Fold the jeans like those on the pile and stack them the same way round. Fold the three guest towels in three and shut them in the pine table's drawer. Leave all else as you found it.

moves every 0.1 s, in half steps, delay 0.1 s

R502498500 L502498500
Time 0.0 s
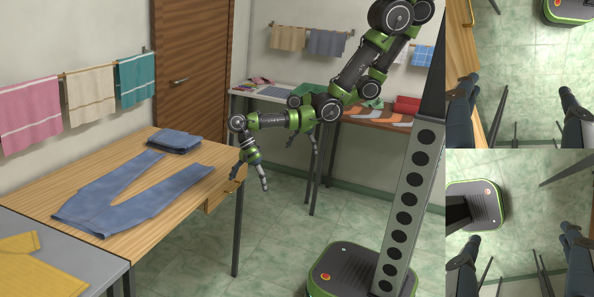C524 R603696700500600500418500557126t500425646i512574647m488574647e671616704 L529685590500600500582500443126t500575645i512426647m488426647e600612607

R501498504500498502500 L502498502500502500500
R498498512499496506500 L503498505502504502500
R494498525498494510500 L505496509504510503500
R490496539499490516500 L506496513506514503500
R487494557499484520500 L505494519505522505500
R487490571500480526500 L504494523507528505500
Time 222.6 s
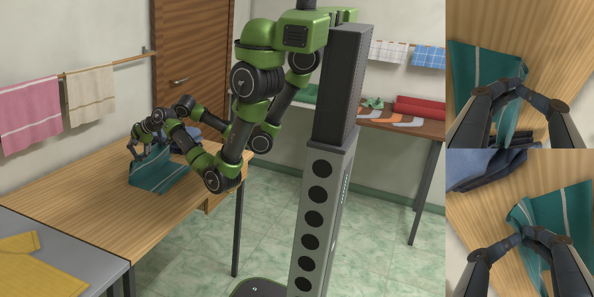C524 R437677661474596513574528439000t500494641i512511645m488511645e545657629 L418677616475596514407472525000t500502640i512494645m488494645e505658546

R566516467510500519500 L567516465511500521500i500517491
R565524468510500519500 L566524466508500520500
R561530470510500519500i500483492 L564530467508500520500
R558536472509500518500 L559536471509500518500
R552544475508500516500 L554546474508500516500
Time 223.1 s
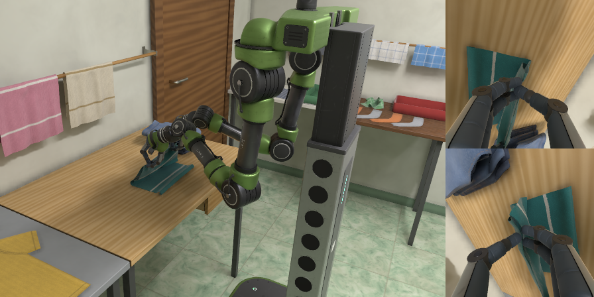C524 R450680655461590520569543442000t500494641i512511645m488510645e566662625 L431680610462590520412458523000t500499639i512495644m488497644e520662531

R547550478507500514500 L548552475507500514500
R543556479507500512500 L542558478507500512500
R536556483506500511500 L537558480506500511500
R531556486505500509500 L533556485505500509500
R526550489504500507500 L526550489504500507500
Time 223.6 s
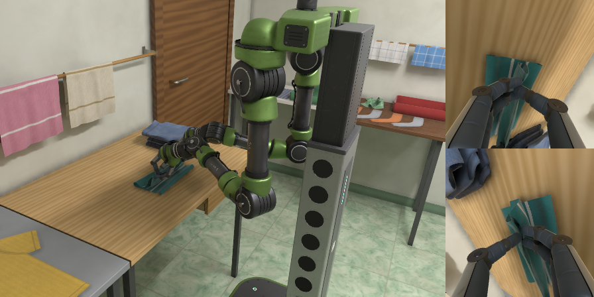C524 R459690651453585525564552444000t500494641i512511645m488510645e582662624 L440690605453585524417448520000t500499639i512495644m488497644e530662518

R520544492503500505500 L519544490504500507500
R515534494503500505500 L514534493
R510524497 L511526494
R506514499
R504506498 Lm500514493
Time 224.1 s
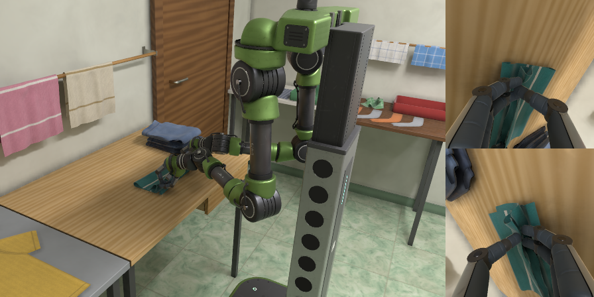C524 R462699649449582527562556445000t500494641i512511645m488510645e588661624 L443698603449582526419444519000t500499639i512496644m488497643e533661513

Li500514493
Lt500510507i500497503m500497503
Lt500508507i500499503m500499503
Lt500506505i500500502m500501502
Lt500501503i500504501m500504501
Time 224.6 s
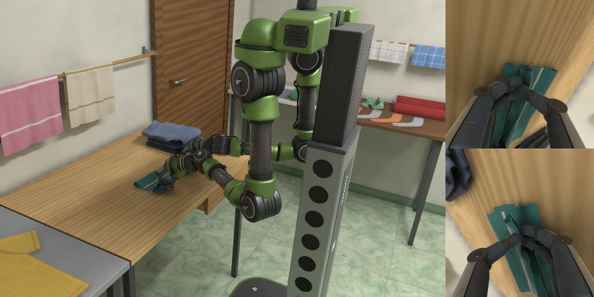C524 R463699649449582527562556445000t500494641i512511645m488510645e588661624 L444699603449582526419444519000t500502642i512495646m488495646e533661513

Lt500498501i500505500m500505500
Lt500497501
Lt500491495i500510495m500510495
Lt500481488i500518490m500519490
Lt500473482i500525486m500525486
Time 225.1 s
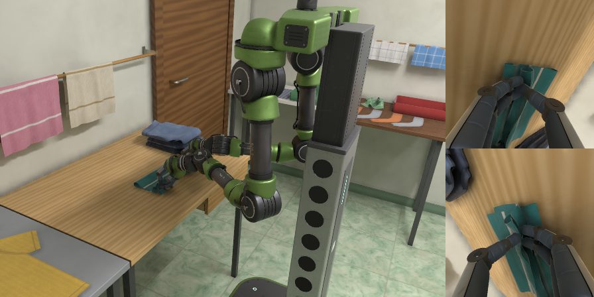C524 R463699649449582527562556445000t500494641i512511645m488510645e588661624 L444699603449582526419444519000t500502645i512497647m488497648e533661513

Lt500475483
Lt500477485i500522487
hold
R504498498499500498500 L502498499
R510494497496500493500 L501490497497500495500
R517492493493500488500 L501480497493500488500
R518492491491500482500 L498470501491500482500i500519488
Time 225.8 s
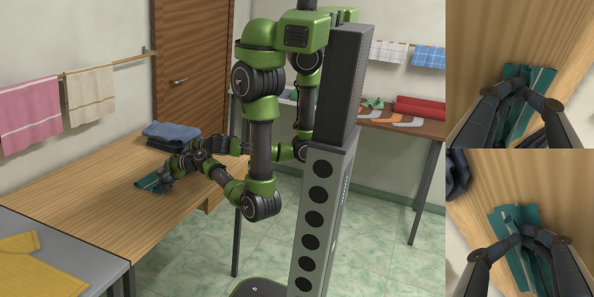C524 R463699649450582526563555445000t500494641i512511645m488510645e588661624 L444699603450583526419445519000t500499643i512501646m488502646e533661513

R518494491488500477500 L493466504488500477500
R514494493486500473500 L483468511487502475500
R512494493485500472500t500517491 L474474516486502473500
R511496492484498470500t500510496i500489496m500489496 L466486518485502472500m500520488
R511496490484498470500t500495502i500501500m500501500 L463498520486500473500
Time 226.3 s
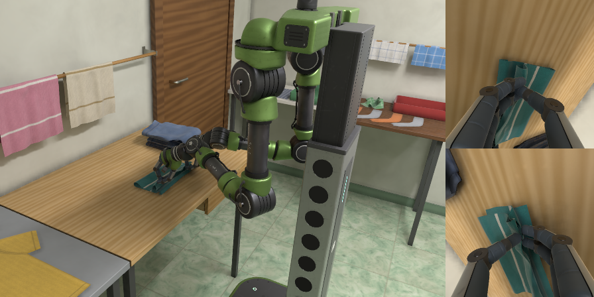C524 R466698648463591519570541441000t500494641i512511645m488510645e585662624 L441694604463591519412459523000t500499643i512501646m488502646e528662520

R511498490483500468500t500486504i500507501m500508501 L466512518488500477500
R511496490483500468500t500485505i500508502m500509502 L472522515490500481500
R510498493484500470500t500486503i500511502m500511502 L484526508492500484500
R510498493486500473500t500493501i500506501m500506501 L498526501493500488500
R508500494488500477500t500496500i500505500m500505500 L512520493495500491500
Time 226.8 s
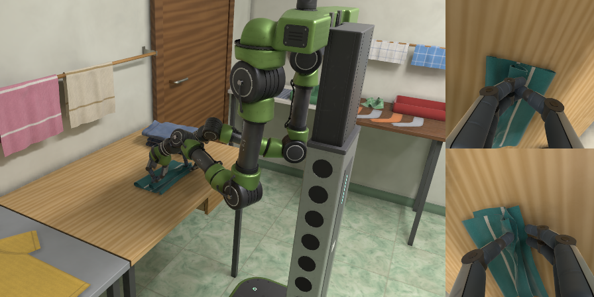C524 R469698646483598509576518438021t500480646i512518647m488518647e576662624 L435696608478597512407475526000t500499643i512501645m488502646e519662532

R510502493490500481500 L523512488496500493500
R511502492 L532504483
R516504492 L539502480
R521504489 L544500477
R527502486 L546500476
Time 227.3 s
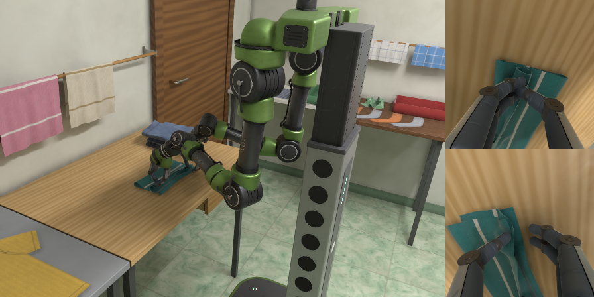C524 R471699644495600502578505437030t500476646i512523647m488523647e571662624 L439699605482598509406481526000t500499643i512501645m488502646e521662530

R532502483 L548500475
R534500482 L548498475
R535500481 L548498475
R536498483 L546498476
R535496484 L544496477
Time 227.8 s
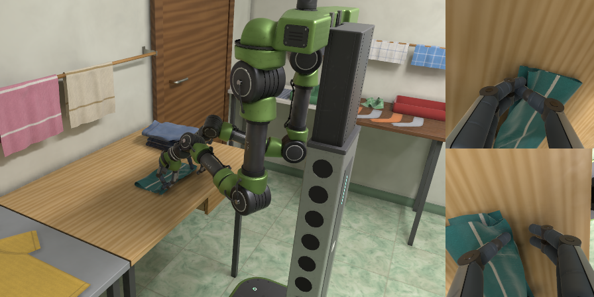C524 R476699641495600502578505437030t500476646i512523647m488523647e577662624 L449699601482598509406480527000t500499643i512501645m488502646e527662523

R531490486 L542492478t500479486i500518489m500519488
R527482486501500502500 L537482480t500491493i500507494m500508494
R521472489502500504500 L532472483t500511501i500488500m500488500
R518458491503500505500 L525458487t500519502i500483500m500479501
R511444494505500509500 L520446492t500522503i500478502m500482501
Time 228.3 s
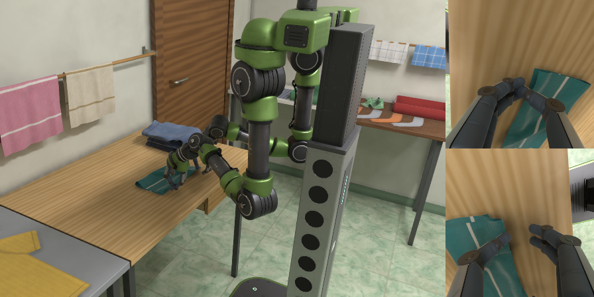C524 R482697639494600503578506437030t500476646i512523647m488523647e583662624 L456697597482598509406480526000t500500642i512499645m488499646e531662517

R507434496506500511500 L513436495t500520503m500483501
R502430499507500514500 L507432496t500510501i500490501
R498436501507500514500 L502438499
R495448503507500514500 L500448500
R496466502506500511500 L500466500
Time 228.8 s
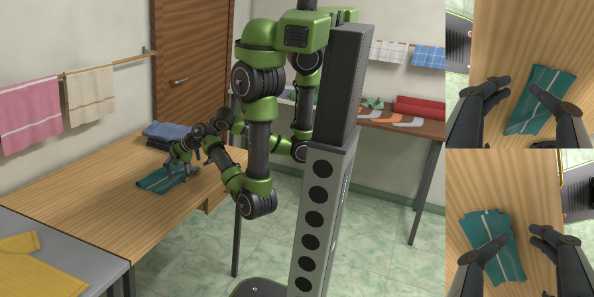C524 R483685638487599507577515438030t500476646i512523647m488523647e585662624 L459685595482598509406480527029t500524645i512477647m488478646e530662517

L500482500
hold
hold
hold
hold
R500498500499502503500 L499498498503498501500
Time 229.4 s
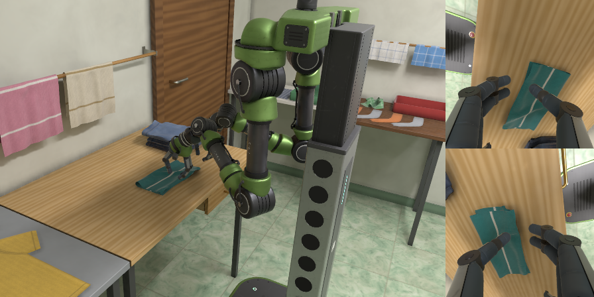C524 R482681638482598509576520438030t500476646i512523647m488523647e585662624 L458681596482598509406481527030t500524645i512477647m488477646e529662519

R497498504497504504500 L496498500504496500500
R494498505497506506500 L492498502507492501500
R491496509495510507500 L488498502510490502500
R488496511494512510500 L484496504513488502500
R484494513493516513500 L480496504516484501500
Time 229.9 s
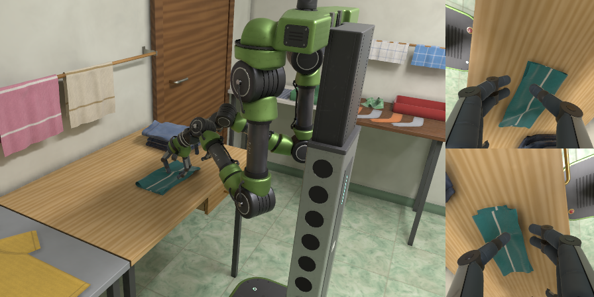C524 R481681640479598508573521435030t500476646i512523647m488523647e585662624 L457681596482598512405479522030t500524645i512477647m488477646e529662519

R480494517490518516500 L474494507519482501500
R477492521490522519500t500496500i500504500m500504500 L470494507522478502500t500505500i500495500m500495500
R472490524487524523500t500487500i500512500m500512500 L463492508527476504500t500513500i500487500m500487500
R469488527486526525500t500482500i500517500m500517500 L459490508529474503500t500517500i500483500m500483500
R466486529484528529500 L455488508533472503500
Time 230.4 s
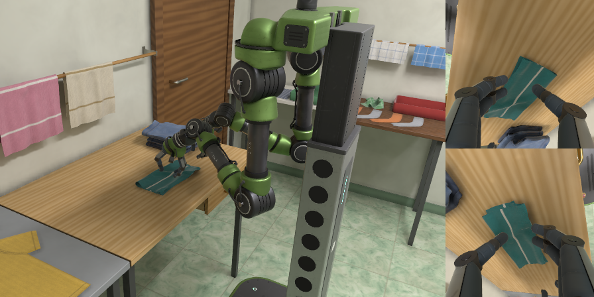C524 R476679643469595504560523424044t500469646i512530647m488530647e584662623 L451680598478595523403476505045t500532645i512470647m488470647e529662520

R463484533483528532500 L451486510536472504500
R460480537481530533500 L447484510537472506500
R460478537482530534500 L445480511539472506500
R459476538482528534500 L444478509539472506500
R459476538483528536500 L444476509541472505500
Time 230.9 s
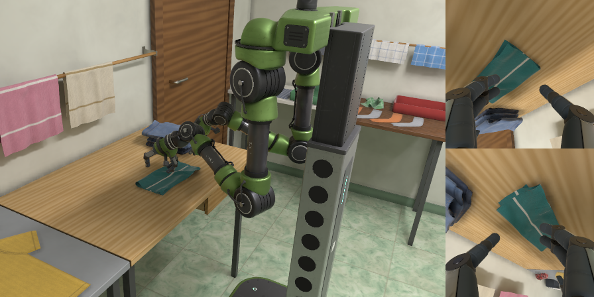C524 R467676650449586501539524411066t500458646i512540647m488541647e583662623 L440677601470586541405476480065t500542645i512460647m488460646e529662521

R459474538481526537500 L444476509541474505500
R459472538481526537500 L444474509541474505500
R459470538481524537500 L447472510542476507500
R460470537481524537500 L447470510542476507500
R460468537480522540500 L448470509542478507500
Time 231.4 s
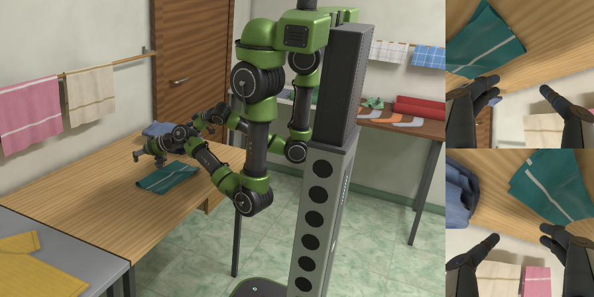C524 R458670658430571501517518403066t500458646i512540647m488541647e580662623 L428672603458570557411482458065t500542645i512459647m488459646e528662523

R462466536480520540500 L448468509544480506500
R462464536480520540500 L450466508544482506500
R463464533478518541500 L453466509546482505500
R464464530478518541500 L455464508546482505500
R465464528478516541500 L455466510546484505500
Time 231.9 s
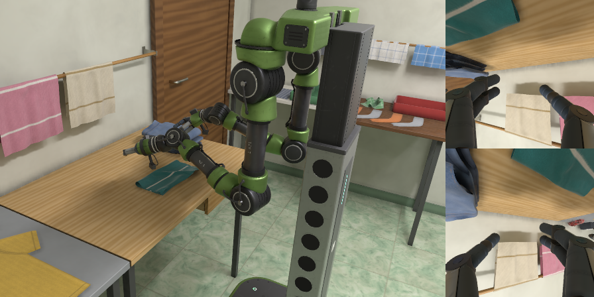C524 R450663665414550503499506400066t500458646i512540647m488541647e578662623 L418665605447549569419494442065t500542645i512459647m488459646e526662525

R467464527478516541500 L457464509547486507500
R468464526478514541500 L460464510547486507500
R469464523477512542500 L463464508548488504500
R470466520477510542500 L466466509548488504500
R471466518477510542500 L469466510548490504500
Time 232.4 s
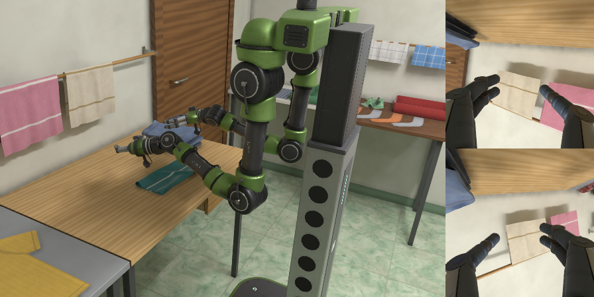C524 R442656670403525507490489401066t500458646i512540647m488541647e575662624 L409657608439524575425511435065t500542645i512459647m488459646e524662526

R472468515475508543500 L472468510548492504500
R475468513475508543500 L474468511549494503500
R476470510474506541500 L477470512548494502500
R477474508474506541500 L480472513548496502500
R478474505474504541500 L484474513548498502500
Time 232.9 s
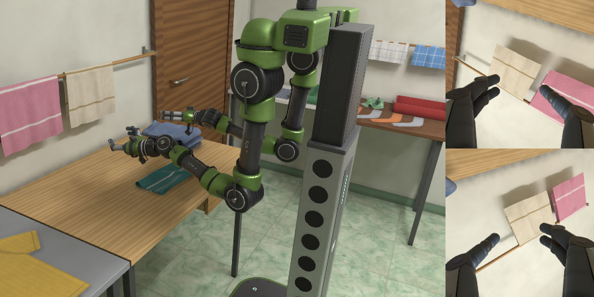C524 R437649673401498510491469405066t500458646i512540647m488541647e571662625 L403651610434497575428531438065t500542645i512459647m488459646e521662528

R479478502471502540500 L484478513550498501500
R478480500471500540500 L487478514549500499500
R478484498470498538500 L490482515548500497500
R480486497470498538500 L491484514548502497500
R481490494468498537500 L492488515548502497500
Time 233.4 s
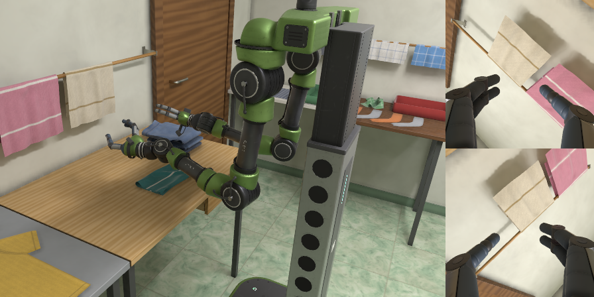C524 R432645674405474514501450413066t500458646i512540647m488541647e568662626 L400646613434473570428550451065t500542645i512459647m488459646e518662531

R480492492468498537500 L494490514549504495500
R482496491468496537500 L495496516549506495500
R481500490467494536500 L496498518548506493500
R481504490466494534500 L497502520547506491500
R481508490465492532500 L497504520546506489500
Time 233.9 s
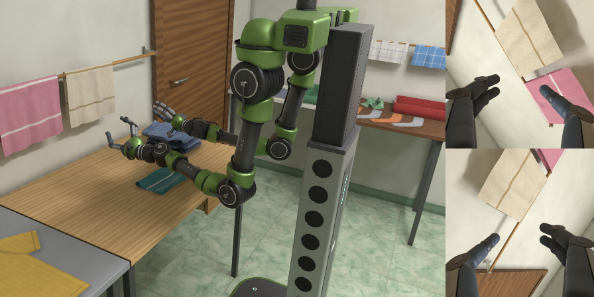C524 R428644673413454520518435427066t500458646i512540647m488541647e563661627 L398645616434453559429565473065t500542645i512459647m488459646e515662533

R480512488463492533500 L499510519548508488500
R480516488462492531500 L499512519547508487500
R482518487463492528500 L499516519544508486500
R483520489466492525500 L498518517540508486500
R483520489469492523500 L498518517536508488500
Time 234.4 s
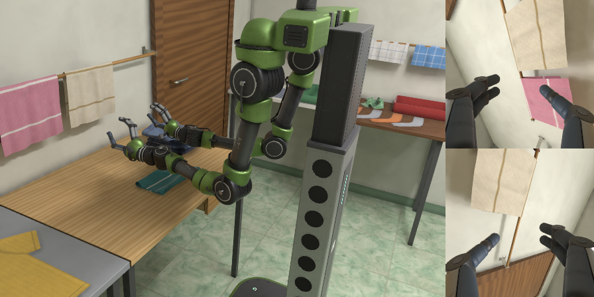C524 R424646671423443529536424446066t500458646i512540647m488541647e558661628 L397647620432442546435576499065t500542645i512459647m488459646e512661537

R485520490472492519500 L498518517532508488500
R486518491474494516500 L498518514528508490500
R487518493476494515500 L499516512526506489500
R489516492480496513500 L498514510522504491500
R492514493482496509500 L499512507516504492500
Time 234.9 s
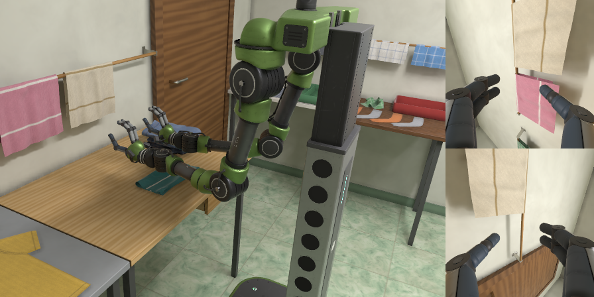C524 R421650669429439536548421462066t500458646i512540647m488541647e554660628 L396650623430439537441579518065t500542645i512459647m488459646e509660540

R494510497488496507500 L501510506512504493500
R496508497491498505500 L500506504509502495500
hold
hold
hold
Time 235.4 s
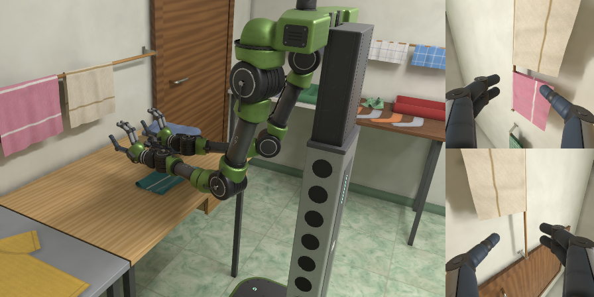C524 R419652669431439540552421469066t500458646i512540647m488541647e552659628 L396652624428439533445579525065t500542645i512459647m488459646e508660542

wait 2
B504500500
B514501501
L500500500 B527503501
B536504502
B538504502
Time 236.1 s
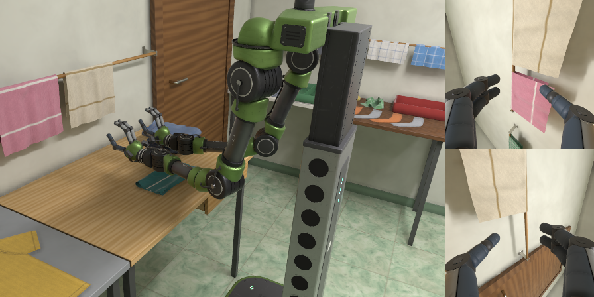C524 R415651670431439540553421469066t500458646i512540647m488541647e546659630 L392651625428439533444579525065t500542645i512459647m488459646e502659544

B532503502
B520502501
hold
hold
hold
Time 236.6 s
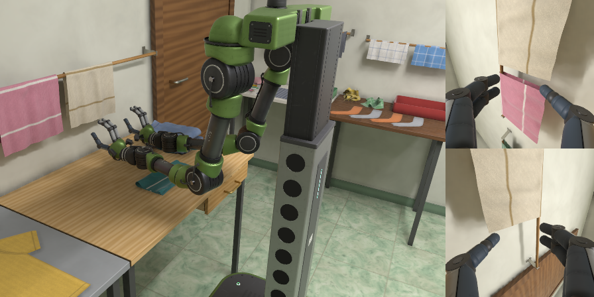C524 R399653676431440540552420470066t500458646i512540647m488541647e533659635 L376653630427440533445580524065t500542645i512459647m488459646e490660548

hold
hold
hold
hold
hold
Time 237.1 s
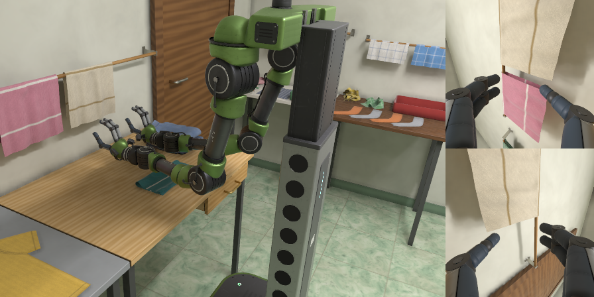C524 R400653675431440540552420470066t500458646i512540647m488541647e533659635 L377653630427440533445580524065t500542645i512459647m488459646e490659549

hold
hold
hold
hold
hold
